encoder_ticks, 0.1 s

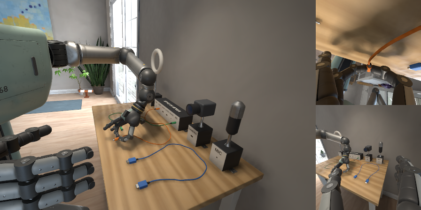R joints -15 37 47 139 -65 24 155, 420 -234 274, 56 82 -7, 83 -56 4, 126, tips 0 -75 145, 23 74 147, 0 74 147, -23 74 147. L joints 91 48 -106 109 -69 33 -68, 376 153 34, -47 -38 -80, 74 -66 -12, 6, tips 0 14 129, 23 -90 139, 0 -9 131, -23 -84 143. Torso joints 656. Base. Camera 581 -414 426, -6 93 -35, 99 9 6
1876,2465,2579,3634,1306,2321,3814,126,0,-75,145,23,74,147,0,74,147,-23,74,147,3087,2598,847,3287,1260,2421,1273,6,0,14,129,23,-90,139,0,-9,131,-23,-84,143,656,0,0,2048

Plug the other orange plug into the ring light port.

1876,2465,2579,3633,1306,2320,3813,126,0,-75,145,23,74,147,0,74,147,-23,74,147,3081,2737,868,3332,1269,2410,1358,0,0,5,124,23,-84,143,0,6,121,-23,-80,144,656,0,0,2048
